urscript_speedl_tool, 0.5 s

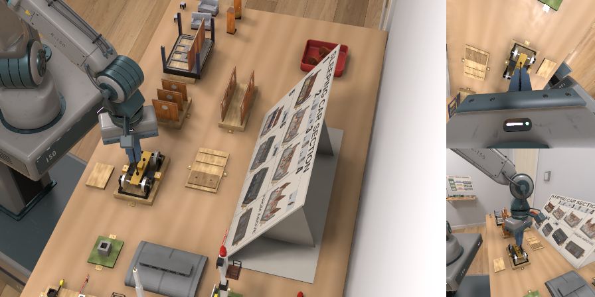R -202 1079 874, 0 100 0, -98 0 -21, 2. Camera 1190, -1 77 64, 100 1 0

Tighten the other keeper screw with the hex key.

speedl(in_tool([0.001, 0.001, 0.007, 0.00, 0.00, -0.08]), a=5)
rq_move(255)
